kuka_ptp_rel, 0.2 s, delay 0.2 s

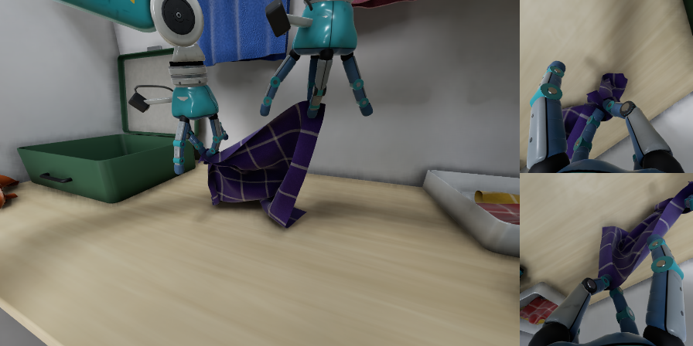R joints 115 39 -93 92 -74 74 -106, 486 -55 1028, 20 1 -98, 98 0 20, 0, tips 0 2 122, 75 0 122, 0 8 127, -83 0 119. L joints 99 47 -91 90 -86 71 136, 541 147 946, 21 -2 -98, 30 95 5, 0, tips 0 2 122, 75 0 122, 0 -10 122, -83 0 119. Torso joints 404. Base. Head 4 20. Camera 170 7 1037, 94 7 -34, 7 -100 0

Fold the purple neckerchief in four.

R: PTP_REL {A1 -0.01, A2 0.00, A3 0.01, A4 0.06, A5 -0.03, A6 -0.01, A7 0.06}
R: GRIP(0.6)
L: PTP_REL {A1 -0.05, A2 -0.06, A3 -0.03, A4 0.04, A5 -0.08, A6 -0.07, A7 0.10}
